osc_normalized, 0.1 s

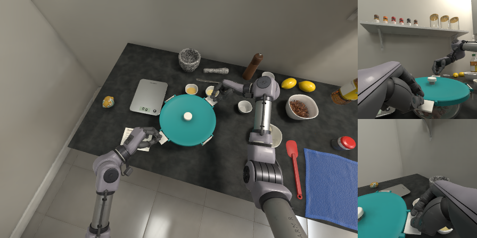R 625 -111 137, -27 60 -75, 83 54 13, 1, tips 13 36 124, 21 53 126, 5 51 125, -11 40 66, -27 37 59. L 402 116 135, 33 -70 -63, -85 7 -52, 0, tips 15 -41 124, 21 -51 125, 5 -49 125, -12 -41 60, -27 -38 55. Base. Head 7 66. Camera 219 7 758, 40 5 -91, 12 -99 0

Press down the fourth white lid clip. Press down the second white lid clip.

[0.011, -0.002, -0.039, 0.000, 0.000, 0.000, 1.00, 0.000, 0.000, 0.000, 0.001, -0.006, 0.000, 0.000, 0.000, 0.000, 0.000, 0.000, 0.000, 0.000, 0.000, 0.000, -0.002, 0.003, -0.033, 0.001, -0.004, 0.008, 1.00, 0.000, 0.000, 0.000, 0.000, 0.000, 0.000, 0.000, 0.000, 0.000, 0.000, 0.000, 0.000, 0.000, 0.000, 0.000, 0.000, 0.000, 0.000, 0.000, 0.000]
